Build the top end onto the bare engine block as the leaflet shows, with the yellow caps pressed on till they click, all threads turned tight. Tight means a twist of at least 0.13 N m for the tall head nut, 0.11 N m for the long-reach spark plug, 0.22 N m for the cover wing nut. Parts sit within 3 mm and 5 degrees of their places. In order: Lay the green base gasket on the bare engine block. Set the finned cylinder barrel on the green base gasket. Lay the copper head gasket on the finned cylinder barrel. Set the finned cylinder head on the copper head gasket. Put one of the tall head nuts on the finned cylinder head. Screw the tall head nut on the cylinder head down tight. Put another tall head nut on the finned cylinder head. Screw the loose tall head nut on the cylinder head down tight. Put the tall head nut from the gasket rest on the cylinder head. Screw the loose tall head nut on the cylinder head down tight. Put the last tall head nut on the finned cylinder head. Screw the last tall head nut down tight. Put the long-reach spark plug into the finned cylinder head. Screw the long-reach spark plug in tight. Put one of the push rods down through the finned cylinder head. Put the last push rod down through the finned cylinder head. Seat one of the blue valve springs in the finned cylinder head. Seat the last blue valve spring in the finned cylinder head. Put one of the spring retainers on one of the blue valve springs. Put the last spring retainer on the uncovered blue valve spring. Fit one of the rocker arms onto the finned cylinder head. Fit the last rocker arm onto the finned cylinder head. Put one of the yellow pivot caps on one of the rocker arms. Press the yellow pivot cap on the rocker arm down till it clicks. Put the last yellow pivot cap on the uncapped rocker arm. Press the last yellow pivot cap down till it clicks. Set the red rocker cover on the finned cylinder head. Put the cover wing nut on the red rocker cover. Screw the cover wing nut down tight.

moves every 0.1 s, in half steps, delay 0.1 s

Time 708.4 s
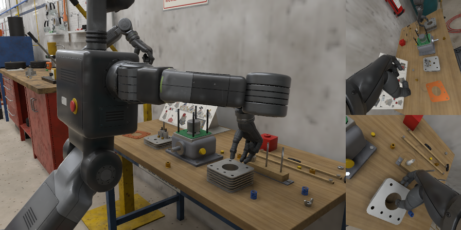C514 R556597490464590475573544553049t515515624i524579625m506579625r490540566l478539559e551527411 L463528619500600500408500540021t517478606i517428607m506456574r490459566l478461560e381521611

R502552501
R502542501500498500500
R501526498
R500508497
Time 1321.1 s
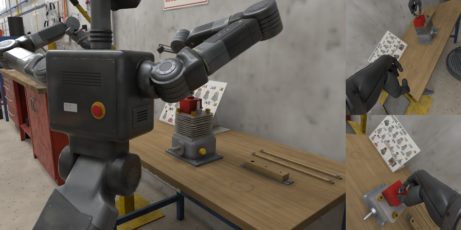C514 R516547549500600501551500586006t515531624i516560625m506544574r490540566l478539560e565482478 L408528602500600500400500493012t517472606i517433608m506457574r490460566l479461559e336508553

R511506499499572498500i496519502e447468557
R510506497497572499500i496520503e446470553
R512506497497572499500
R511506495497572499500i495521503
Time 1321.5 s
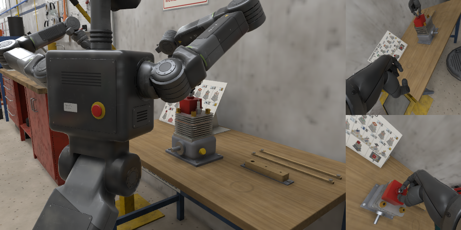C514 R516547549500600501585500553006t515531624i516560624m506544574r490540566l478539560e556476489 L408528603500600500400500493012t517472606i517433608m506457574r490460566l479461559e336508553

R511506495499572498500
R512506492497574499500i495522503
R511506490497574499500i495523502
R508508489497572499500e454490533
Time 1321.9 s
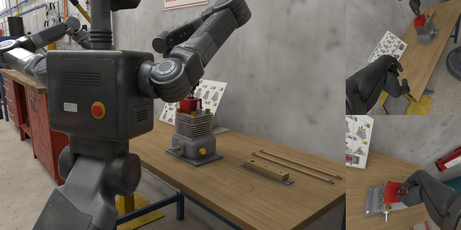C514 R516547550500600502600500508006t515531624i516560625m506543574r490540566l478539560e547475498 L409528603500600500400500493012t517472606i517433608m506457574r490460566l479461559e336508553

R507508488497572499500i495525502e449480527
R505506488497572499500e455488526
R505506487496572500500i494527502e471504527
R505506487496560500500
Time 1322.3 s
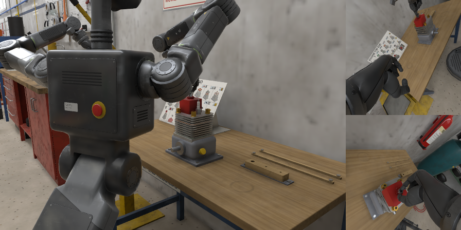C514 R516547551500600502590500455006t515531624i516559625m506543574r490540566l478539560e538472504 L409528603500600500400500493012t517472606i517433608m506457574r490460566l479461559e336508553

R504506485497534499500i494528502
Ri494529502
R499500489500504500500i499501500
Ri502482499
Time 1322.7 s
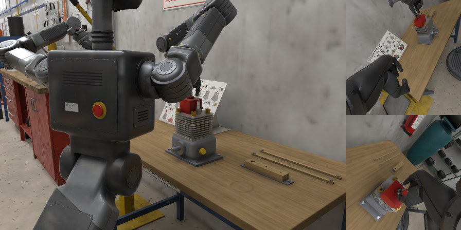C514 R517548549501600500579500438019t515531624i512585627m507543574r490540566l478539560e538473505 L409528603499600500400499493012t517472606i517433608m506457574r490460566l479461559e336508553

Ri503479499
Ri502486498
hold
Ri501494499
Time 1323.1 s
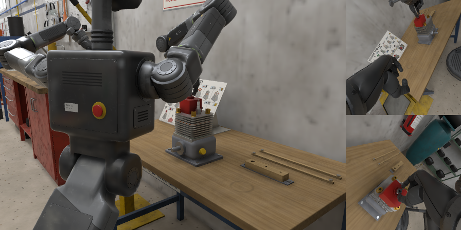C514 R517548549501600500578499437010t515530624i515568626m507543574r490540566l478539560e537473506 L409528603500600500400500493012t517472606i517433608m506457574r490460566l479461559e336508553

R500498500500512500500i501493499
R498498501500536500500i501493499
R499498503500556500500i500492498
R499498503502564499500
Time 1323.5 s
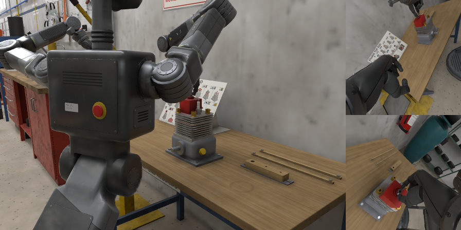C514 R517548549501600499571499430010t515531624i515567626m507543574r490540566l478539560e537474507 L409528603500600500400500493012t517472606i517433608m506457574r490460566l479461559e336508553

R498498501503554501500i501490498
R497498499501530502500
Rt503501500i502488497
Ri501487497
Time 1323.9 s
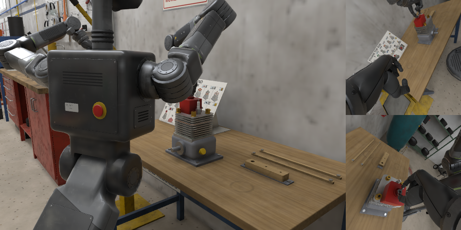C514 R517548550500600500543500410010t513530624i515567626m507543574r490540566l478539560e537476508 L409528603500600500400500493012t517472606i517433608m506457574r490460566l479461559e336508553

hold
Ri502486496
Rt503501500i502486496
R501498502502502499500t503502500i502485496
R499498503502514499500i502485495
R495498504500528500500t503502499i502485495e492500506
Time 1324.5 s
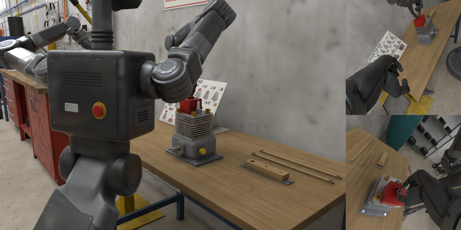C514 R517548549501600500541499409010t514530625i515566626m507543574r490540566l478539560e537476508 L409528602500600500400500493012t517472606i517433608m506457574r490460566l479461559e336508553

R497498504500524500500i502484495
Rt503502499
Rt501503499i501493498
Rt499508498i500498499m500500498r500500498l501500498
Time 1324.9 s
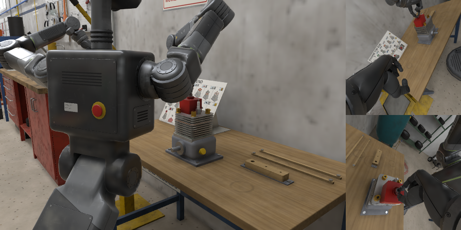C514 R515548550501600499530499405002t516532624i517555623m507543574r490540566l478539560e536476509 L408528603500600500400500493012t517472606i517433608m506457574r490460566l479461559e336508553

R507498501t500512497i501496499m500500497r500500497
Rm500500497l501500497
Rt501505499i501496499m500500497r500500497
R506494499t500497501i500501500m500500497r500500497l501500497
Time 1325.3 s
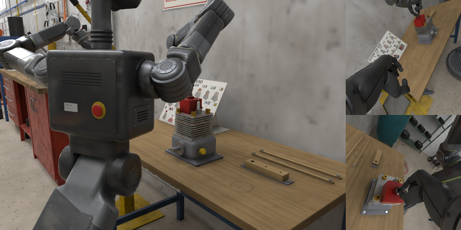C514 R515547550500600499530499404000t516542621i516555623m507544571r490540563l479539557e536476509 L409528602500600500400500493012t517472606i517433608m506457574r490460566l479461559e336508553

R506484499t500495502i500503501m500500497r500500497
R506478499t500495502l500500499
Rt500493502i499507502m500500501r500500501l500500501
Rt500490501i499509501m500500505r500501504
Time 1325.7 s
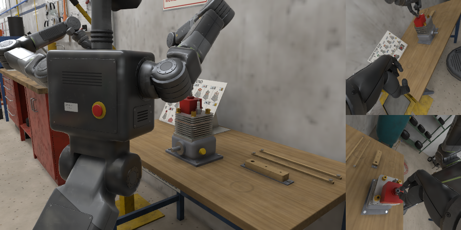C514 R516545550500600500530499404000t515537623i516557624m507544568r490540560l479539555e536475508 L409528603500600500400500493012t517472606i517433608m506457574r490460566l479461559e336508553

Rt500490501i499510502r500500504l500500502
Ri499511502m500499503r499501503
Ri498512502m499500502r500500502l500500502
Ri498513502r500500502
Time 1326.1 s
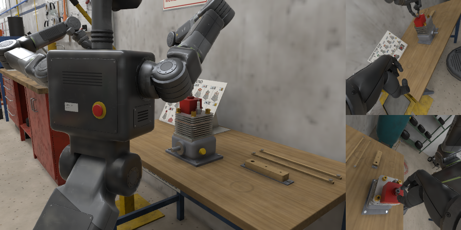C514 R516545551501600500530499404009t515527624i516560624m507543573r490541565l479539557e536475508 L409528603500600500400500493012t517472606i517433608m506457574r490460566l479461559e336508553

Ri498514502l500500502
Ri498515502
Ri497516503
Ri497516503
Ri499501500
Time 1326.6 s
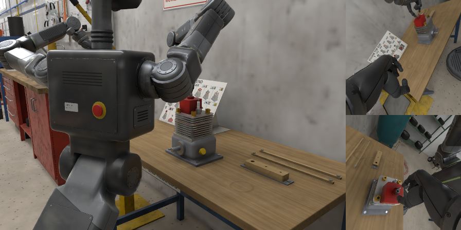C514 R516545550501600499530499405018t515526624i514574626m506544574r490540566l479539559e536475508 L409528603500600500400500493012t517472606i517433608m506457574r490460566l479461559e336508553

Ri501493499
Ri501492499
hold
Ri500497500
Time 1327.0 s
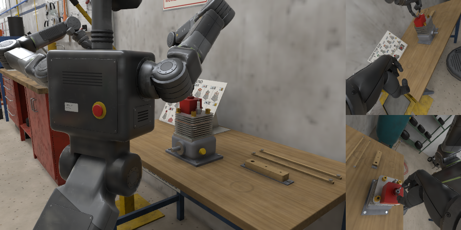C514 R516545550501600499530499404015t515526624i515570626m506543574r490540566l479539559e536475508 L409528603500600500400500493012t517472606i517433608m506457574r490460566l479461559e336508553

R501498497
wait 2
R503498496501492502500t500502500i500496500
R505498497501480502500t500504499i500494499
R505494496500450500500t501518495i502481494m500500498r500500498l500500499
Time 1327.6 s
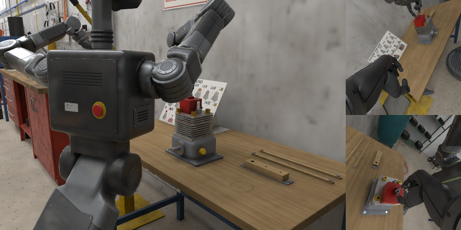C514 R516545550500600499531499405014t515527624i515568626m506543574r490540566l479539559e536475508 L409528603500600500400500493012t517472606i517433608m506457574r490460566l479461559e336508553

R502492495500420500500t503530489i506469487m500500497r500500497l501500497
R500492496502406499500t503528488i506470486m500500497e501480479
R501498497502408499500t502517492i503483492m500500497r500500497l501501497e507480477
R501512497500434500500t499488504i498513505m500500502r500500502l500500502
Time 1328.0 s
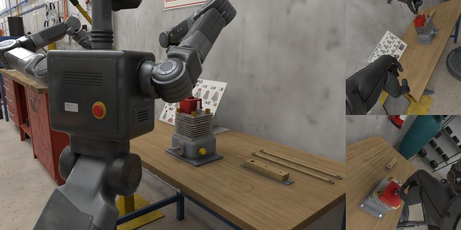C514 R516544550500600500577500436000t516542620i517551621m506544571r490540563l479539556e537472504 L409528603500600500400500493012t517472606i517433608m506457574r490460566l479461559e336508553

R503524496500464500500i498513504r500500502l500499502
R503522496t499488503l500499503
Ri498510502m500500502r500500501l500500502
Ri498511503
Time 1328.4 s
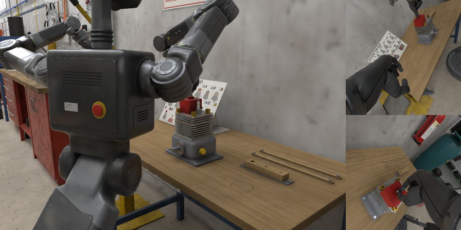C514 R517547550501600501590500457003t515532624i517556623m506544573r490540565l479539558e539473504 L409528603500600500400500493012t517472606i517433608m506457574r490460566l479461559e336508553

Ri497512503
Ri497513503
Rt500501500i497514503
R500504491498502501500i497515503
R500504491498516501500i496516503
R503504492498542501500i496517504
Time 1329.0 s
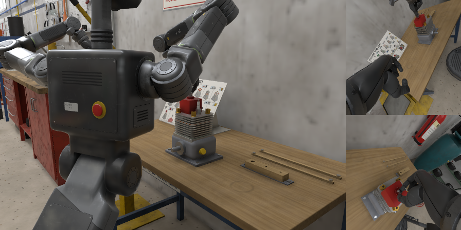C514 R516547551501600501590500457005t515530624i516557624m506543574r490540566l479539560e539473504 L409528603500600500400500493012t517472606i517433608m506457574r490460566l479461559e336508553

R503504492498564501500i496518504
R500506491498572501500i496519503e487512520
R498506487498558501500
R496506487498532501500i495520502
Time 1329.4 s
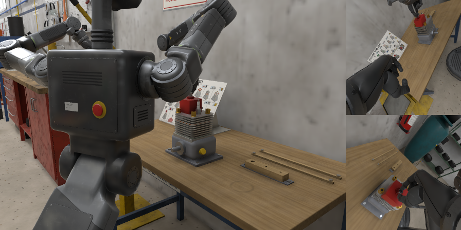C514 R517547551501600501569500428006t515531624i516559625m506543574r490540566l479539560e537474507 L409528603500600500400499493012t517472606i517433608m506457574r490460566l479461559e336508553

hold
Ri495521503
Rt500501501i494522503
Ri494523503
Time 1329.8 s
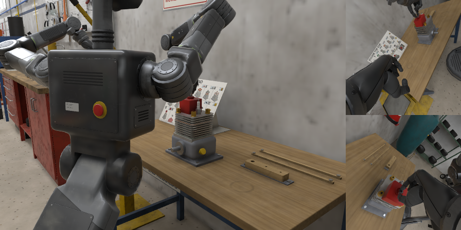C514 R517547551501600501559500420006t515530624i516559625m506544574r490540566l479539560e537475507 L409528603500600500400499493012t517472606i517433608m506457574r490460566l479461559e336508552

Ri494523502
R495506485496504502500i494524501
R490506485496518502500t501500499i494524501
R488506484496534502500i494525501
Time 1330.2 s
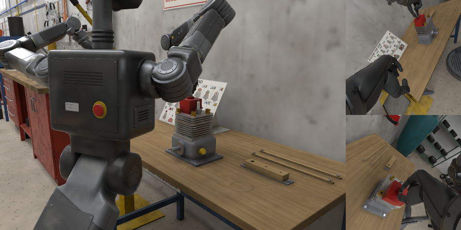C514 R517547552501600501558500419006t515531625i516560625m506544574r490540566l479539560e536475507 L409528603500600500400499493012t517472606i517433608m506457574r490460566l479461559e336508552

R486506485497542504500
R486506485497542504500i493525501
R486506485499528503500i493526501
Ri492526501
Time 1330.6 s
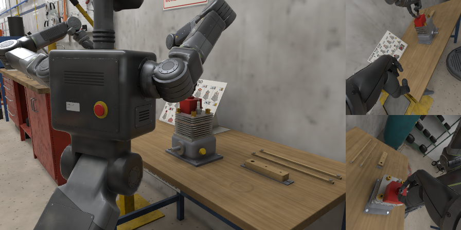C514 R517547552501600501536500407006t515531624i516560625m506544574r490540566l479539560e537476508 L410528603499600500400499493012t517472606i517433608m506457574r490460566l479461559e336508552

hold
Rt500503499i497508501
Rt500507499i499499500m500500498r500500498l500500498
R483504484497504504500i500497499m500500497r500500497
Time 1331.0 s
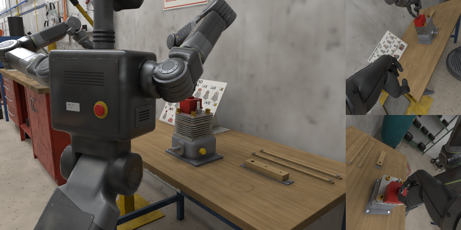C514 R517547552502600501534500406006t515531624i517559624m506544574r490540566l479539560e537476508 L409528603499600500400499493012t517472606i517433608m506457574r490460566l479461559e336509552

R483504488t501508498i499497499m500500497l501500497
Rt502509498i499497500m500500497r500500497
R482502495499516503500i499498500m500500497r500500497l501501498
R479502497499540503500t502506498i498500500m500500497l500500498
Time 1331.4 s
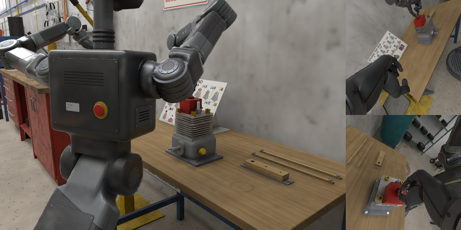C514 R517547550502600500533500406000t513535624i518554623m506544570r491540562l479539556e537476508 L409528603499600500400499493012t517472606i517433608m506457574r490460566l479461559e336508552

R477504498499548503500t502503499i498502500m500500497r499500497l500500498
R476504496500530504500t503501500i498503501m500500497r499501498l500500498
R476502496t503500500i498504501l500501499e493498504
Rt503499500i498505502m500500501r500501501l500501500e491498504
